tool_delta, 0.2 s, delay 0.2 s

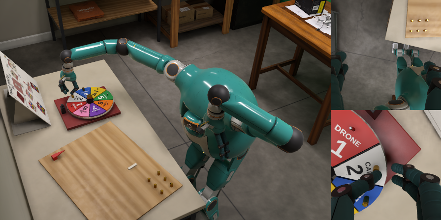R -502 1342 1642, -9 100 -1, -96 -8 28, 16, tips 0 -16 144, 12 17 146, -12 17 146. L 196 1016 955, 0 100 0, -61 0 79, 126, tips 0 75 145, 12 -74 147, -12 -74 147. Base. Camera 1426, 2 67 75, 100 -3 0

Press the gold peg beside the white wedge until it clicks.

R532455482500500494507t500494503i500501500m500500500 L501501499500500500500 B500500500
